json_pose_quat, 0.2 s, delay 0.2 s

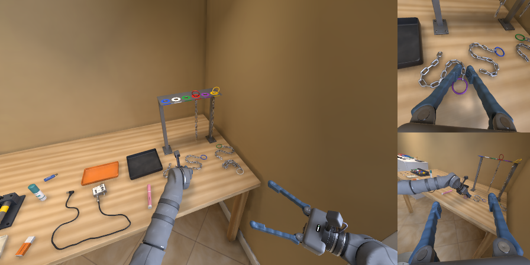R 430 -121 219, 45 88 -12, 86 -39 33, 124. L 688 220 19, 75 18 -64, 23 -97 0, 12. Camera 105 17 702, 79 16 -59, 20 -98 0
{"right": {"position": [0.430, -0.121, 0.219], "rotation": [0.247, -0.565, -0.493, -0.614], "gripper": 0.124}, "left": {"position": [0.688, 0.220, 0.019], "rotation": [0.049, -0.899, -0.104, -0.423], "gripper": 0.012}}

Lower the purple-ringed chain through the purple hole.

{"left": {"position": [0.687, 0.232, 0.059], "rotation": [0.051, -0.900, -0.105, -0.421], "gripper": 0.000}}
